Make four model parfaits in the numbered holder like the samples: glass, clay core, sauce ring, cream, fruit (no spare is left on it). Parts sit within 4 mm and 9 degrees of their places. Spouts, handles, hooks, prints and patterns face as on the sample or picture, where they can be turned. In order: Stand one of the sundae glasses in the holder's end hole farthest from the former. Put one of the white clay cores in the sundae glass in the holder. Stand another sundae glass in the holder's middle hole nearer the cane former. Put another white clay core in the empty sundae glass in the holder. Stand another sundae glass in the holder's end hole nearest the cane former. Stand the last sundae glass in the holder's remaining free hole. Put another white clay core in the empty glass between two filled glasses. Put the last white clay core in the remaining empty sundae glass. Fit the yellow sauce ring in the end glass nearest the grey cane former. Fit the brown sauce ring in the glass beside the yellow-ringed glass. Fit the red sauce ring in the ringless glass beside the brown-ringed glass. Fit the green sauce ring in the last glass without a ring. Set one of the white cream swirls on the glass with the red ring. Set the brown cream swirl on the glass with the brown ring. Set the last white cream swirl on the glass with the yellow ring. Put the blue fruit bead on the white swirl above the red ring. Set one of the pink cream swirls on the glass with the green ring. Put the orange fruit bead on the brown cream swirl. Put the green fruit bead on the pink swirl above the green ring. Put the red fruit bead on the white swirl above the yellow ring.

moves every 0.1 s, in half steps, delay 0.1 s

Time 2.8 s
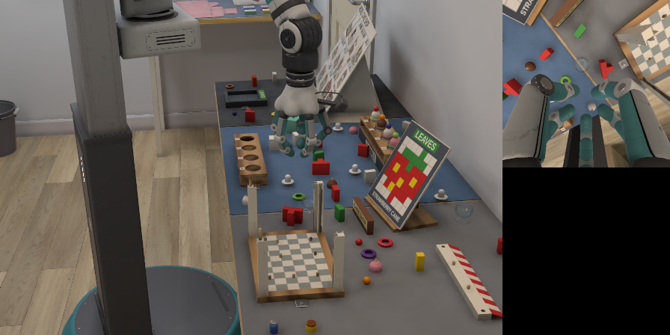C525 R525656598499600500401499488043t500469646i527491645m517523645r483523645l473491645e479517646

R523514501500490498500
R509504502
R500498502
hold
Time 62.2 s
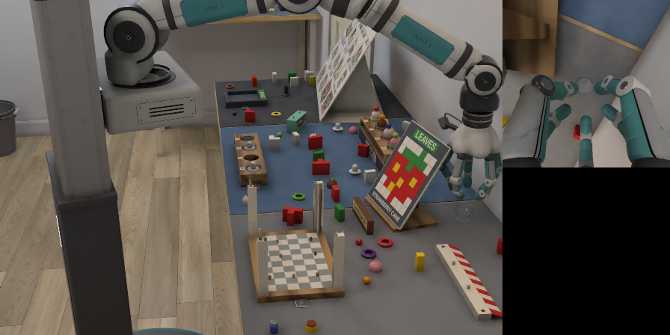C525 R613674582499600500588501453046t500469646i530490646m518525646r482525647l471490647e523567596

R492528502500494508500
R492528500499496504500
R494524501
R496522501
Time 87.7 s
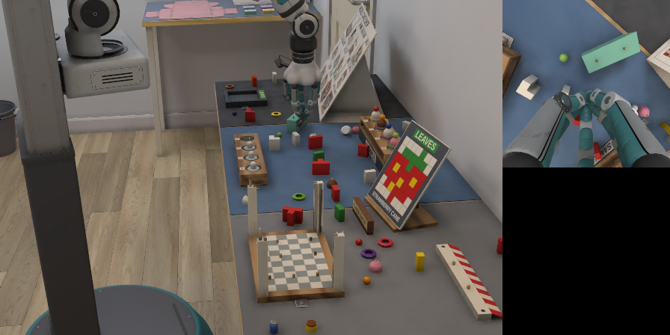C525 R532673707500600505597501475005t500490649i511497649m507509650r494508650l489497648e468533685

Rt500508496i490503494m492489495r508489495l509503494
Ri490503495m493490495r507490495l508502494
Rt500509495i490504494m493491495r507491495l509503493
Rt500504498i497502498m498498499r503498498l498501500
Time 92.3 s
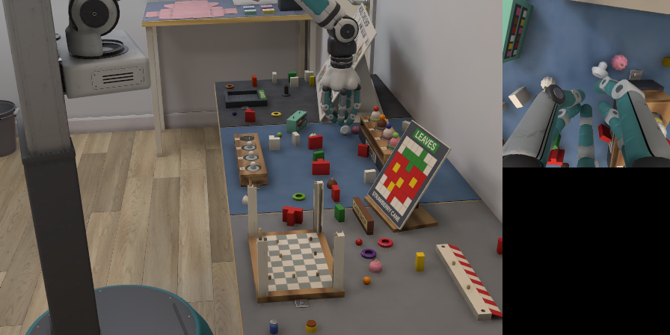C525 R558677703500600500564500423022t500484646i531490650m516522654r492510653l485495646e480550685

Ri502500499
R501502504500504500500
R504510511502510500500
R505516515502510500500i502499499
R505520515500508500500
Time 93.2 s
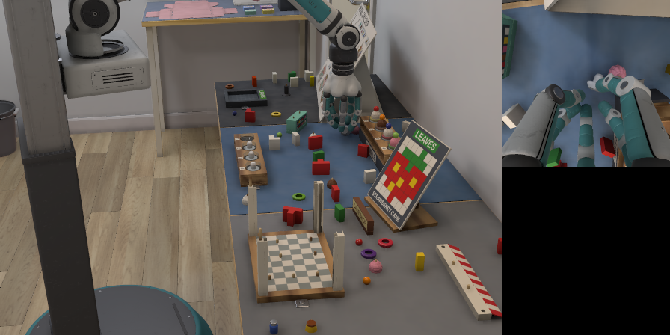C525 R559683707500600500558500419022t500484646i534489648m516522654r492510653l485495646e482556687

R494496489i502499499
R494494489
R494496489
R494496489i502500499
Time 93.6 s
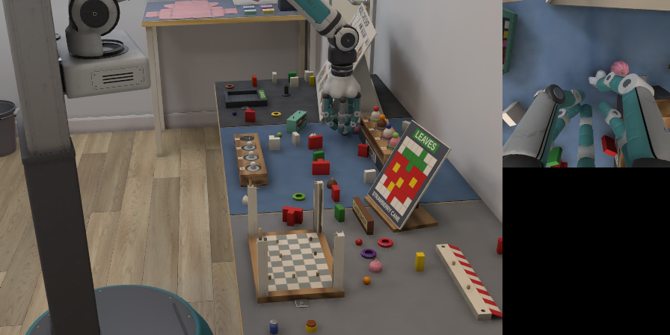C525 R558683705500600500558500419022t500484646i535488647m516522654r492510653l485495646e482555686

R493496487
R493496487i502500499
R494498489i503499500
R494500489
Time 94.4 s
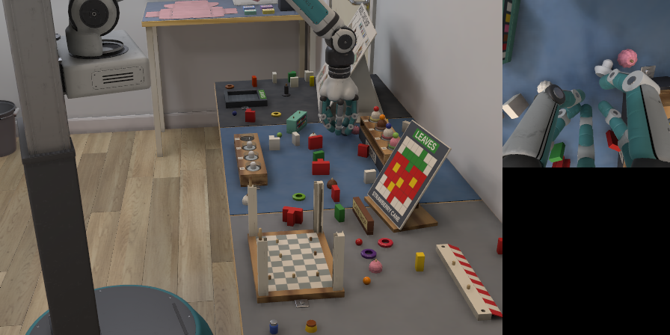C525 R556683701500600500558500419022t500484646i541487646m516522654r492510653l485495646e481553684

R494494493i503499500
R497484497i503499500
R498476498i503499500
R498474498i503499500
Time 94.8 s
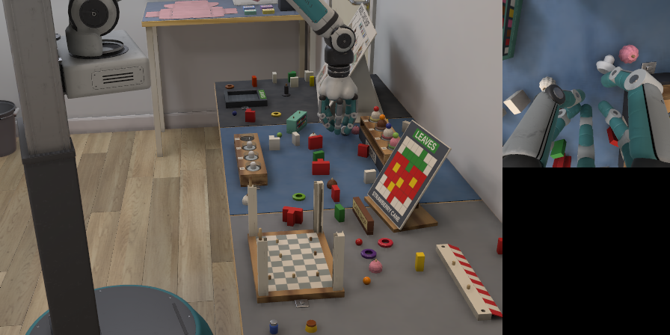C525 R556681700500600500558500419022t500484646i544486646m516522654r492510653l485495646e480551684

R498474498i503499500
R500476498
R500482498
hold
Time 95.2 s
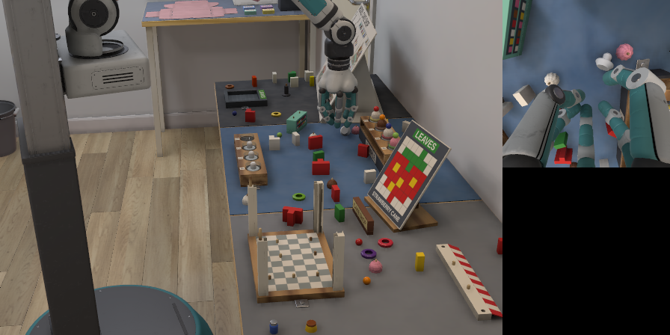C525 R556676700500600500558500419022t500484646i546485646m516522654r492510653l485495646e479548683

hold
hold
R501508506500498500500
R504518511500494500500
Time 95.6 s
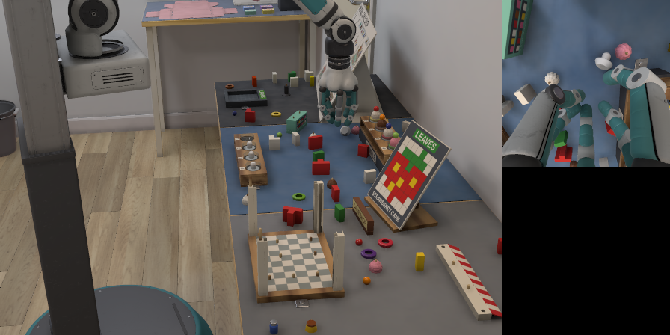C525 R556677701500600500559500419022t500484646i547485646m516522654r492510653l485495646e479548684

R505526515500494500500
R505526513500496500500
R504526507
R500524500
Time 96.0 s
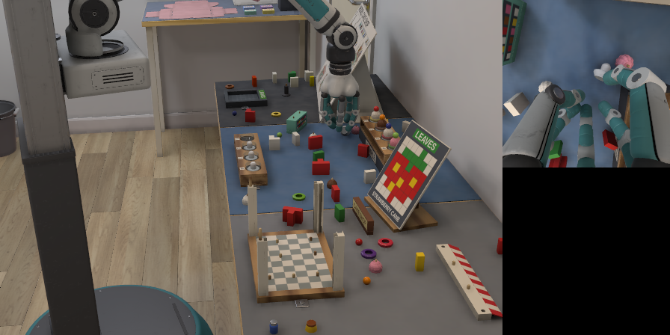C525 R557683703500600500561500421022t500484646i547485646m516522654r492510653l485495646e482554685

R497514495
R494500491
R494496489
R493498487
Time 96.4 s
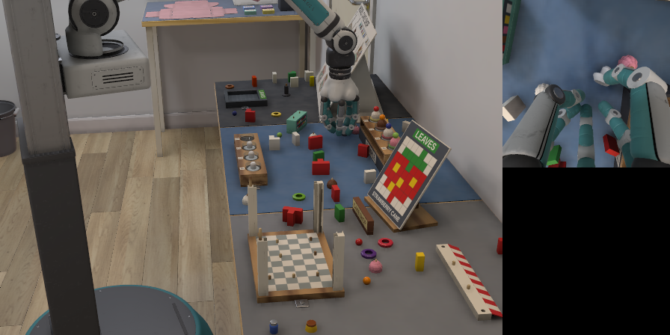C525 R557684702500600500561500421022t500484646i547485646m516522654r492510653l485495646e482554685

R493498487
R492496490
R492496490
R494496489
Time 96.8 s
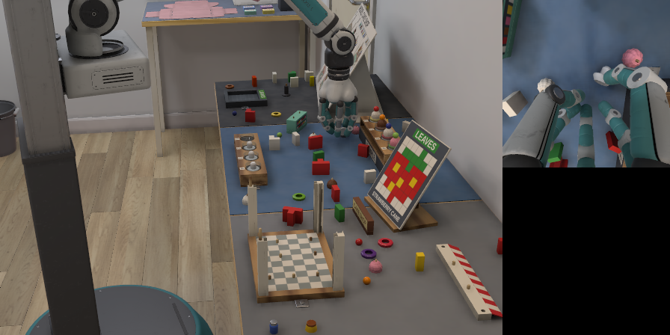C525 R555684700500600500561500421022t500484646i547485646m516522654r492510653l485495646e481553684

R494498489
R494500489
R494502489
R493502487
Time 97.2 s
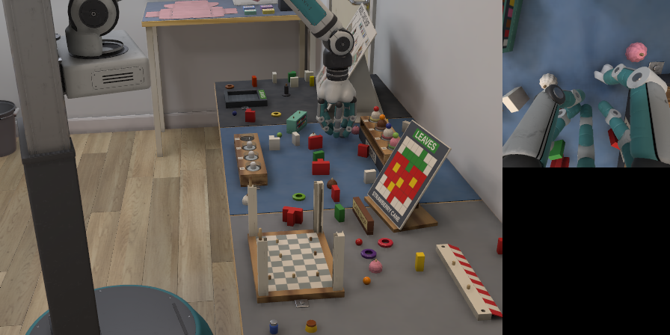C525 R555684698500600500561500421022t500484646i547484646m516522654r492510653l485495646e481551683

R491504488
R492506490
R494498493
R495488495
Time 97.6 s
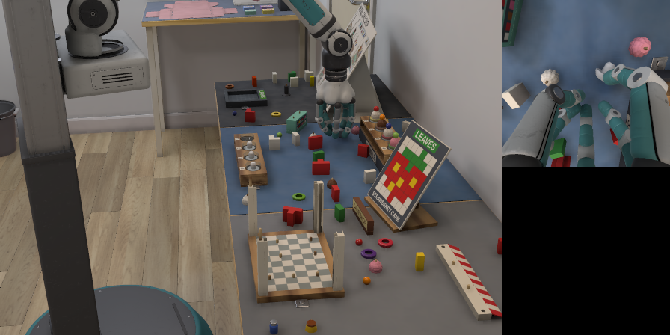C525 R553683696500600501561500421022t500484646i547485646m516522654r492510653l485495646e481550682

R497478497
R498472498
R498474498
R500476500
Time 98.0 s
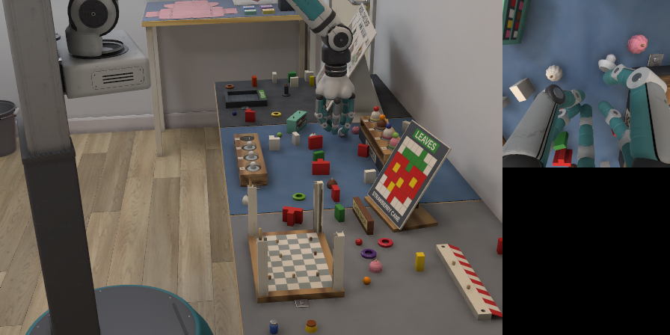C525 R553679696500600500561500421022t500484646i547485646m516522654r492510653l485495646e479547682

R500484500
hold
hold
hold
R504508509
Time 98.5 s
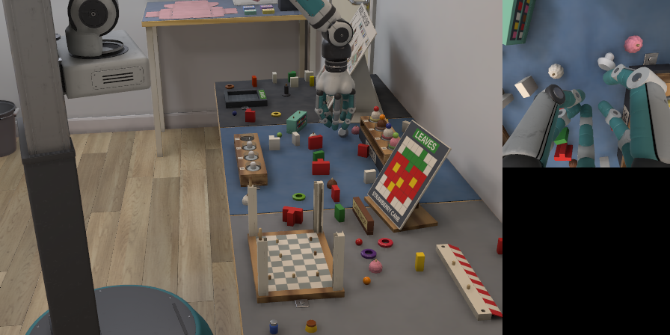C525 R553677696500600500561500421022t500484646i547485646m516522654r492510653l485495646e479546682

R511516522
R514524528
R511526522
R505528513
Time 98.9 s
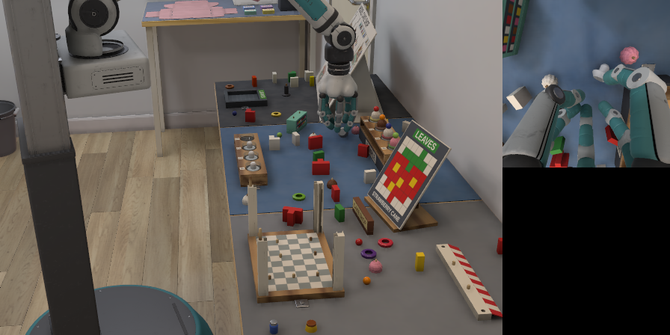C525 R556682701500600500561500421022t500484646i547485646m516522654r492510653l485495646e481552684

R501526504
R500518498
R497510495
R496500491
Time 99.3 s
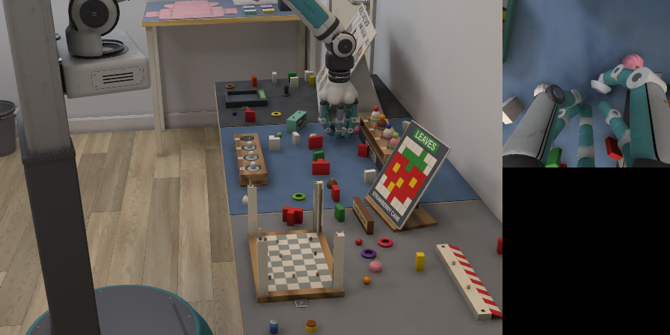C525 R556687702500600500561500421022t500484646i547485646m516522654r492510653l485495646e482555685

R494492489
R494488489
R491488488
R491490486
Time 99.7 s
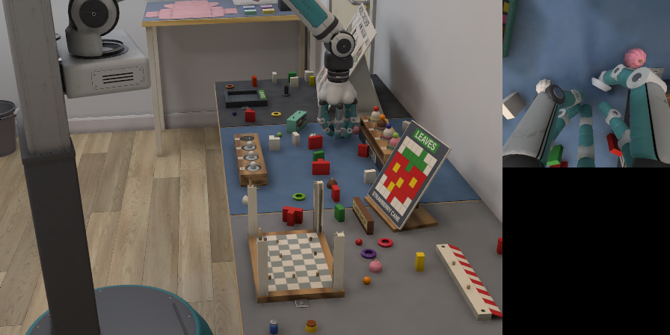C525 R555685700500600500561500421022t500484646i547485646m516522654r492510653l485495646e482553684

R491490486
R491492486
R490492484
R490494484
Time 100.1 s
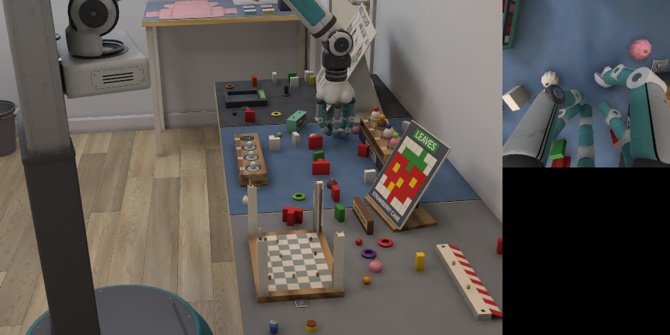C525 R553683696500600500561500421022t500484646i547485646m516522654r492510653l485495646e481551682

R490496484
R491494486
R491490488
R494480493
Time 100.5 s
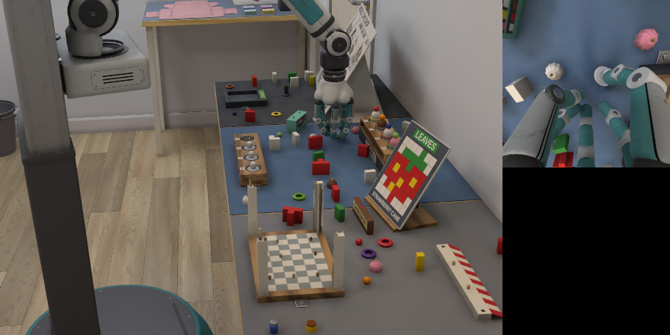C525 R552683694500600500561500421022t500484646i547485646m516522654r492510653l485495646e480548681

R497472497
R500468498
R498470498
R498480498
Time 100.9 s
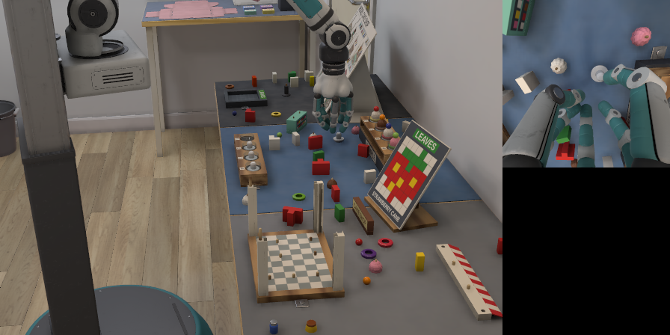C525 R552677693500600500561500421022t500484646i547485646m516522654r492510653l485495646e478544680

hold
hold
hold
R503498505500506500500t500496500i485505501m496494493r498503499l496499500
R508498510500514500500t500494500i475508500m498496493r494508495l494498500
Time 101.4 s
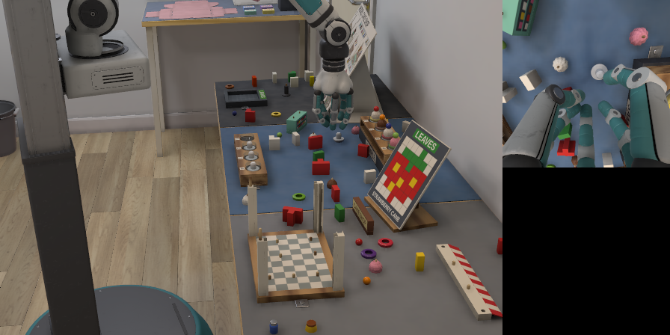C525 R552676694500600500560500420021t500483646i545486647m515521653r492511653l484495646e478544680

R511498514500520500500r493510496l494498500
R512498516502524500500m501501498
R512496518502524500500r497504498
R514496517500524500500
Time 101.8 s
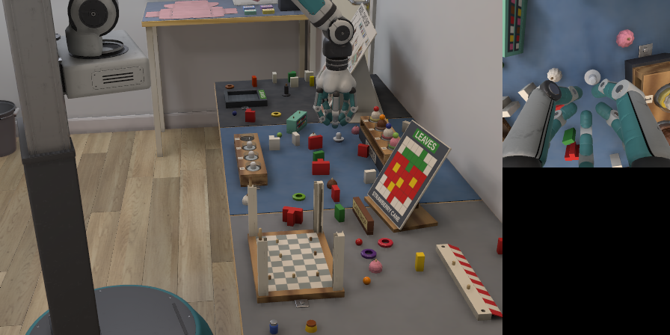C525 R555676698500600501546501411030t500478646i523493647m513518647r486519648l479493646e479547682

R512498516500522500500
R509498512500518500500
hold
hold
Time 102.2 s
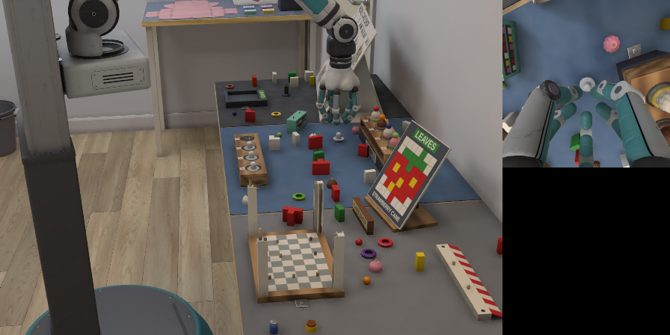C525 R557676700499600500534500406029t500478646i522493646m513518647r487518647l479493646e479549683

hold
R500518500
R500538500
R498548498
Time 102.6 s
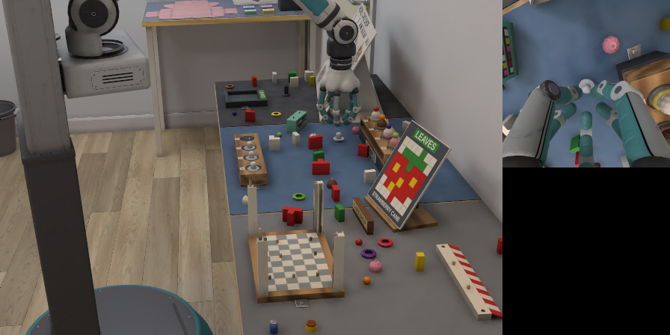C525 R557680701499600500534500406029t500478646i522493646m513518647r487518647l479493646e481551684

R498542498500500498500
R498532498
R498518498
R500506498
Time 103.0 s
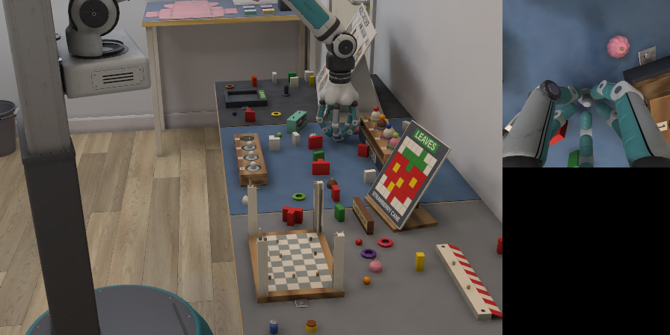C525 R557687700500600500534500406029t500478646i522493646m513518647r487518647l479493646e483556684

hold
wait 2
Rt500503500i497501500m498497500r502497500l503501500
Rt500505500i496501500m497496500r503496500l504502500
Ri496501500m497496500r503496500l504502500
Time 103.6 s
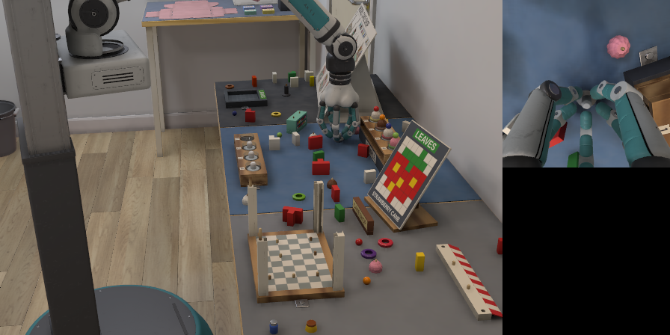C525 R557687700500600500534500406023t500481646i520494647m512516647r489515647l481494647e483556684

Rt500505500i495501500m496496500r503496500l505502500
Rt500505500i495501500m496496500r503495500l505501500
Rt500505500i495502500m497496500r503495500l505501500
Rt500505500i495502500m497495500r504495500l505501500
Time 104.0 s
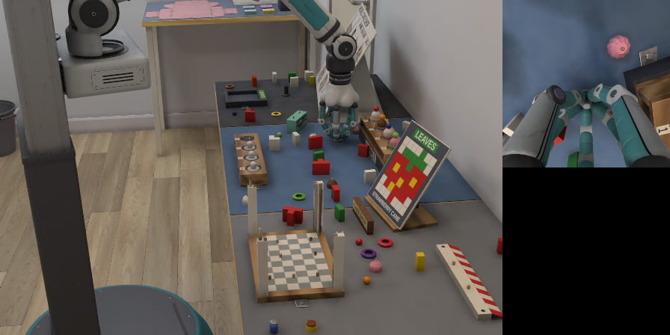C525 R557687700500600500534500406013t500486647i515495647m508512647r492511647l486495647e483556684

Rt500499500i495502500m500499499r504495499l505502500
Rt500499500i500500499m500499499r501499499l505502500
Rt500504498i496502498m496495497r504495497l504501498
Rt500508497i491503495m493491495r506491494l508503495
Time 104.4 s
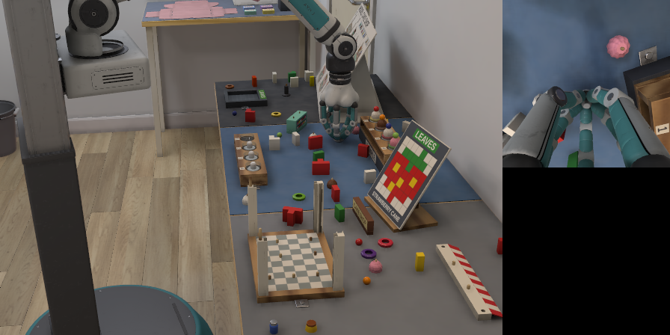C525 R557687700500600500534500406012t500486647i514495647m508512647r493510648l488496648e483556684

Rt500509496i489504494m492489494r507490493l509503493
Ri489504494
hold
Rr507491494
hold
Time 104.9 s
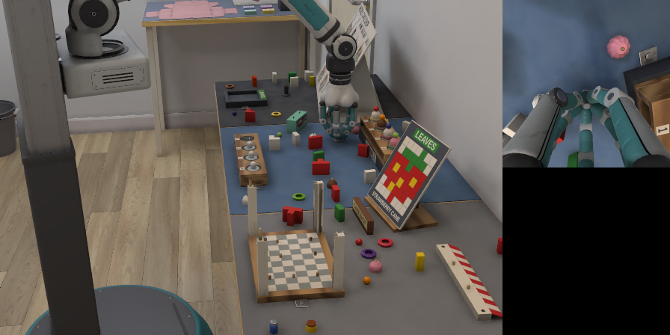C525 R557687700500600500534500406010t500487647i513495647m508511647r493509647l488496646e483556684

hold
R498478498
R494456499
R476438495500502500500l508504495
R451436490
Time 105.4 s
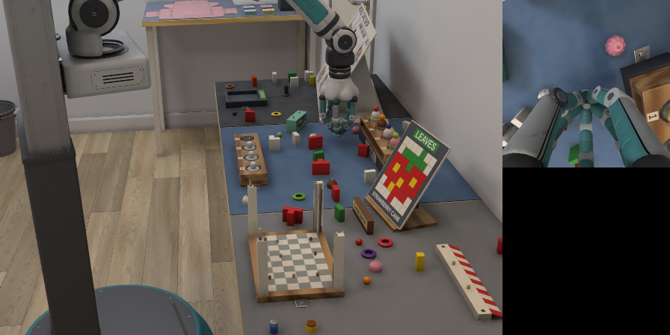C525 R554678700500600500533500406010t500487647i513495647m508511647r493510647l488496646e480549684

R425452485500502500500
R406476483500504500500
R400490483
R400490481500502502500
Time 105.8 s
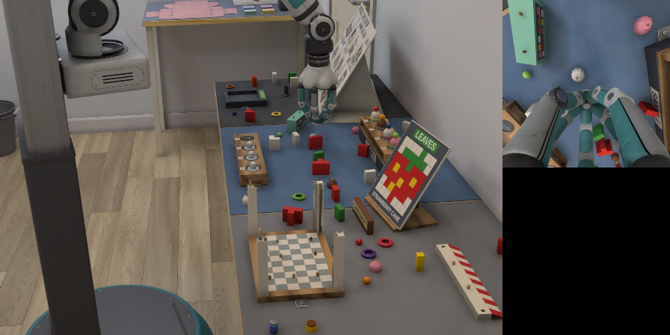C525 R534673697501600500532500405010t500487647i513495647m508511647r493510647l488496646e470534682

R398490481500504502500m493490493l507503496
R398488481
R400490481500504502500
R400490481
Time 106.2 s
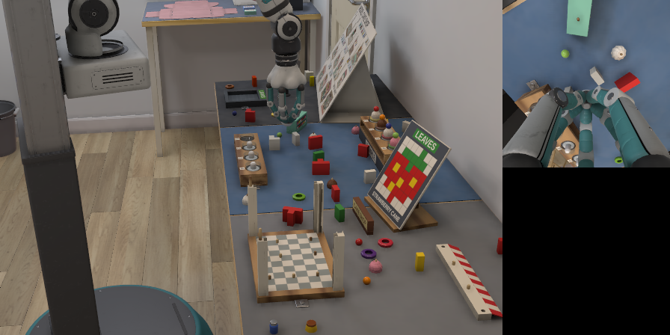C525 R512671693500600500529500404010t500487647i513495647m508511647r493510647l488496647e460523680

R402490482500504500500
R408490483
R425492485
R446494489
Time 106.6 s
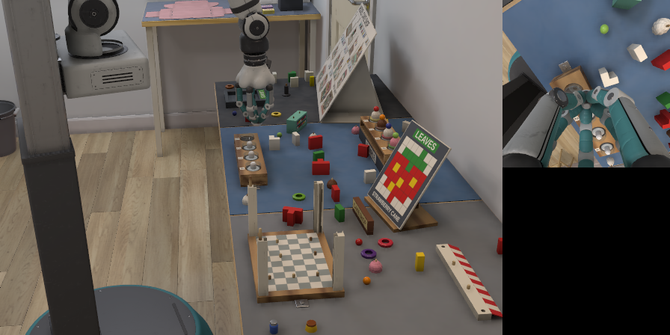C525 R496669690501600500528500404010t500487647i513495647m507511647r493510647l488496647e451516679

R472496494500502502500
R491498498
hold
hold
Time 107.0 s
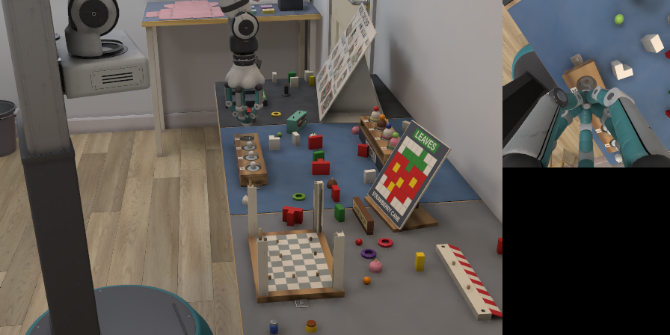C525 R493669689500600501527500404010t500487647i513495647m507511647r493510647l488496647e449515678

R500522498
R500544498t499509495m493489493
R500544498
R500530498
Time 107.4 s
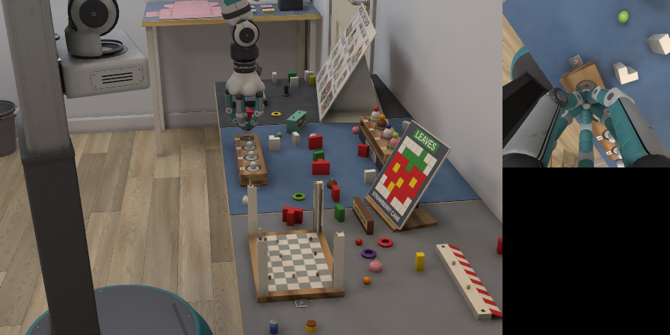C525 R493676689500600500527500404010t500487647i513495647m508511647r493510647l488496647e455519680

R497520497
R497514497
hold
hold
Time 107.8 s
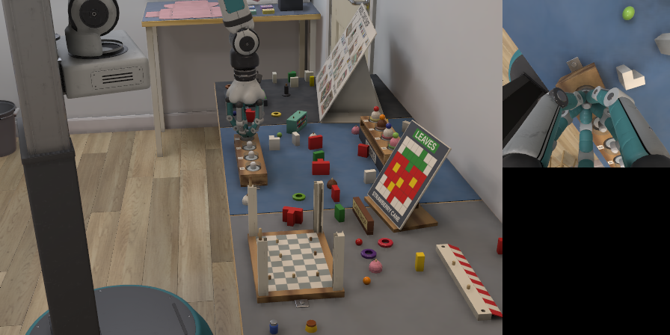C525 R493680689500600500527500404010t500487647i513495647m508511647r493509647l488496647e458522680

hold
Rt499506497i492503496m494492495r505493496l505502498
Rt500502499i497501499m498497498r502498499l502501499
Rt500499500i501500500m500501500r500501500l500500499
R498498498m501501500r500501500l499500500
